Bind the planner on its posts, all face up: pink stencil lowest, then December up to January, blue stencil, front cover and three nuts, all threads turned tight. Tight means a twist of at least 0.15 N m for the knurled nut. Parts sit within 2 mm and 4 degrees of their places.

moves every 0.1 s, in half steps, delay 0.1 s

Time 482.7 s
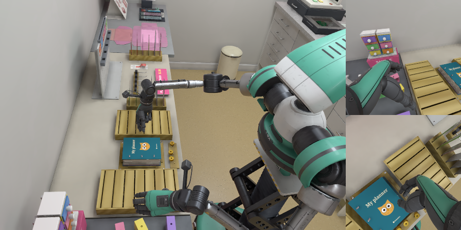C541 R487733490517578439462562569019t515530625i524564625m506564625r490541563l478540557e570685530 L505707383492583555599500515096t515512623i521394624m504394625r487393622l472396602e605711342

R518498486503464514500i500503500r500500502
R538500474503464514500l501500501
R553498462503466514500r500499501
R559498456503466514500
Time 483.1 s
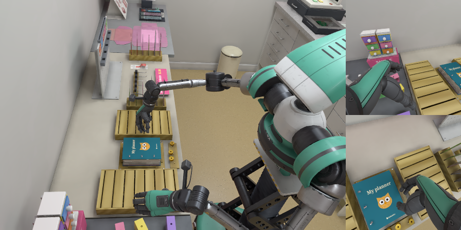C541 R493733486524582447439555557028t515525624i524569625m506568625r490541565l479539559e575685535 L505707383492583555599500515096t515512623i521394624m504394625r487393622l472396602e605711342

R562498455503464514500e531488531
R565500454504464512500
R565498454504464512500
R566500455503464514500
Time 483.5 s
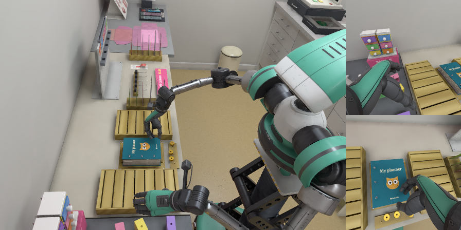C541 R506733476527586457420545540029t515525624i524569625m506568625r490540566l479539559e582683541 L505707383492583555599500515096t515512623i521394624m504394625r487393622l472396602e605711342

R563498458501464513500
R559498458502464511500
R551498462504464512500
R538500474503464514500
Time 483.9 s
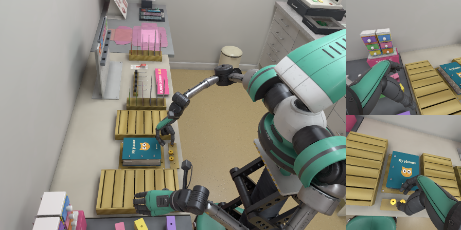C541 R520733467528590467408535517029t515525624i524569625m506568625r490540566l479539559e586682544 L505707383492583555599500515096t515512623i521394624m504394625r487393622l472396602e605711342

R521500484503464514500
R509500493504464512500
R503498497503464514500
R501498498503464514500
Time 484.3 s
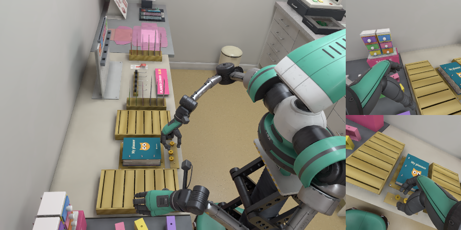C541 R524733464526594478404525492029t515525624i524569625m506568625r490540566l479539559e588680546 L505707383492583555599500515096t515512623i521394624m504394625r487393622l472396602e605711342

R501500498503464514500
R500498500503464514500
R503498499503464514500
R503500499503466514500
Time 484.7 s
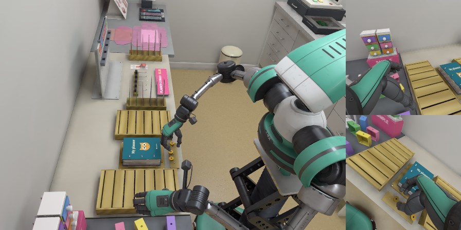C541 R524733464520597487407515466029t515525624i524569625m506568625r490540566l479539559e589678548 L505707383491583555599500515096t515512623i521394624m504394625r487393622l472396602e605711342

R503500499504466512500
R501500498504464512500
R501502498503464514500
R503514499503464514500
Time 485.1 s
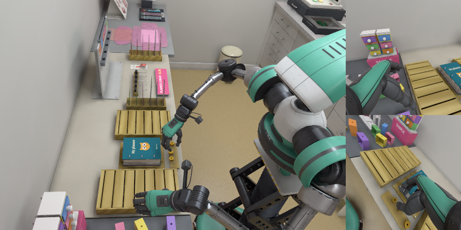C541 R524733464513599495419507442029t515525624i524569625m506568625r490540566l479539559e590676548 L505707383491583555599500515096t515512623i521394624m504394625r487393622l472396602e605711342

R503530499503464514500
R502544501501466513500
R502554501502470511500
R502550501502480507500
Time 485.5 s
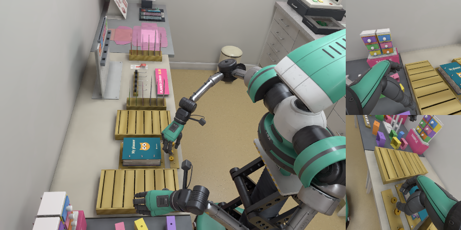C541 R524740464503600499436501423029t515525624i524569625m506568625r490540566l479539559e590678548 L505707383491583555599500515096t515512623i521394624m504394625r487393622l472396602e605711342

R503538499500490504500
R500522500501496503500
R500508500
hold
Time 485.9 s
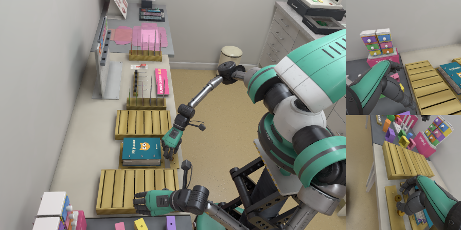C541 R524748464500600500442500419029t515525624i524569625m506568625r490540566l479539559e590681547 L505707383491583555599500515096t515512623i521394624m504394625r487393622l472396602e605711342

hold
R500502500
R497506501
R496508500
R496510500
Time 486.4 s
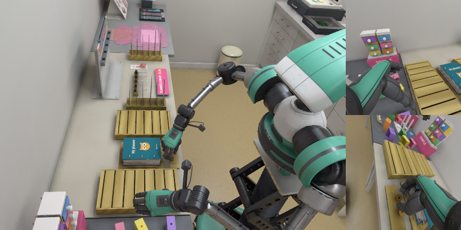C541 R523749464500600500442500419029t515525625i524569625m506568625r490540566l479539559e590681547 L505707383491583555599500515096t515512623i521394624m504394625r487393622l472396602e605711342

R497510501
R499510502
R499510502
R500510500
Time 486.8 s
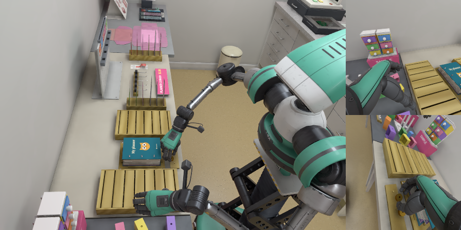C541 R523751465500600500442500419029t515525624i524569625m506568625r490540566l479539559e590682546 L505707383492583555599500515096t515512623i521394624m504394625r487393622l472396602e605711342

R500510500
R500510500
R501510498
R503510499
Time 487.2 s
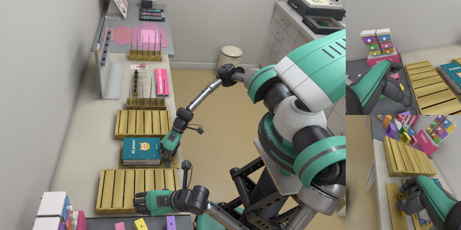C541 R523753465500600500442500419029t515525624i524569625m506568625r490540566l479539559e590683546 L505707383491583555599500515096t515512623i521394624m504394625r487393622l472396602e605711342

R502508501
R500500500
hold
R500500500i500501500
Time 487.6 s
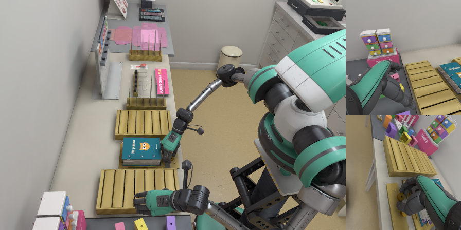C541 R523754464500600500442500419028t515525624i524568625m506568625r490540566l479539559e590683546 L505707383491583555599500515096t515512623i521394624m504394625r487393622l472396602e605711342

hold
Rl500500501
hold
R502500501t500505500i500496500m500496500
R504498501500496500500m500495500
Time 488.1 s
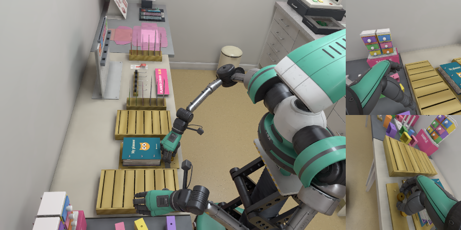C541 R523754465500600500442500419027t515526625i524568625m506568625r490540566l479539560e590683546 L505707383491583555599500515096t515512623i521394624m504394625r487393622l472396602e605711342

R504498500500492500500t500505500i500495500m500495500
R501498498500492500500t500505500i500495500m500495500
R500498500500494500500t500502500i500495500m500495500
R500498500500494500500t500501500i500499500m500499500
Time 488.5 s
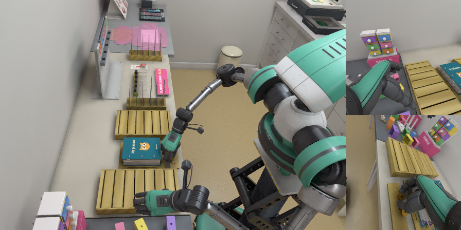C541 R523753465500600500446500416018t515529625i524563626m506562626r490540566l479539560e590683546 L505707383491583555599500515096t515512623i521394624m504394625r487393622l472396602e605711342

R500500500t501510497i499496499m500497498r500500499l500500499
Rt502520493i498493497m500493496r500500497l500500497
Rt503527490i498488496m500489495l501500497
Ri498487495r500500497
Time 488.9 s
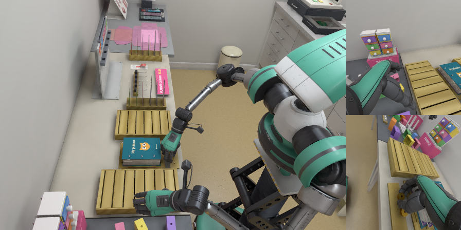C541 R523753465500600500447500415015t515533624i524564626m506561625r490540563l479539557e590683546 L505707383491583555599500515096t515512623i521394624m504394625r487393622l472396602e605711342

Ri498485495m499489495r500500497l501501498
R500494500t501517495i498489497m499492497l501500498
R500482500t501516495m500493497r500500497l500500498
R500464500500502500500r500501497l500500498
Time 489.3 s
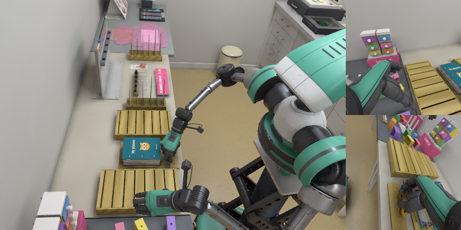C541 R523752465500600500447500415015t515532624i524564626m506561625r490540561l479540555e590682546 L505707383492583555599500515096t515512623i521394624m504394625r487393622l472396602e605711342

R500438500500508500500t502517494l500500498
R492426499500516500500
R472432496500526500500r500501498l500501498
R445448492500530500500t502518494i498489496
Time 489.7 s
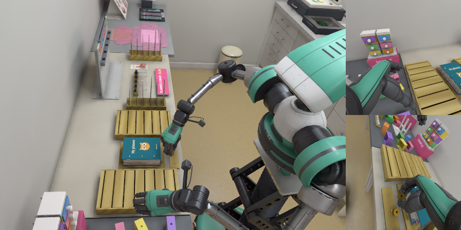C541 R521738464500600500438500422015t515532624i524564626m507561625r490541558l479540553e589678548 L505707383491583555599500515096t515512623i521394624m504394625r487393622l472396602e605711342

R420470487500524500500t502521493i498488496m499492497r500501498
R403488485500514500500r500501499l500501499
R398496482t502518493i498489496m499493497
R396498482t503521493i498488496m500492497r499501499
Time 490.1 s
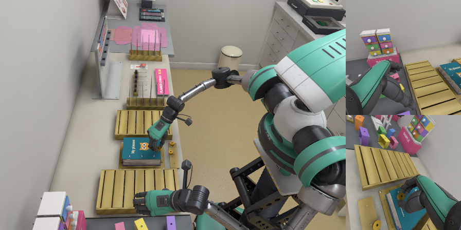C541 R501734461501600500429500430015t515532624i524563626m506561625r490542556l478542551e578686537 L505707383491583555599500515096t515512623i521394624m504394625r487393622l472396602e605711342

R396500482499500502500t503523491i498486495m500491496
R401500484t503524491m500490496
R415500487
R435500490
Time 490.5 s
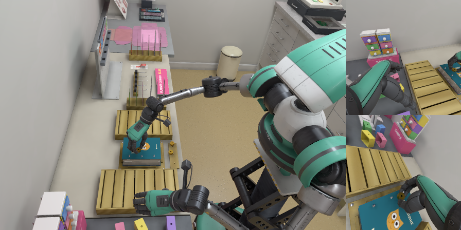C541 R480734458501600499429500430014t515533624i524563625m506561625r489543556l478542551e566689522 L505707383491583555599500515096t515512623i521394624m504394625r487393622l472396602e605711342

R461500496
R483500500
Rt503518494i498488496m500493497r500501500
R500498500t502516495i498489497m500494498
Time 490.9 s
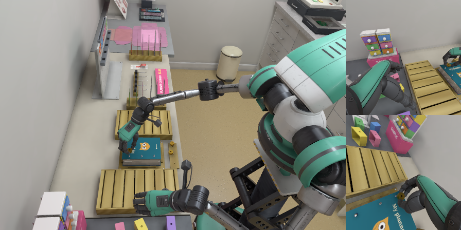C541 R475734457501600500429500430015t515533624i524563625m506560625r489543556l478542551e563688518 L505707383491583555599500515096t515512623i521394624m504394625r487393622l472396602e605711342

hold
R500500500m500494497
hold
hold
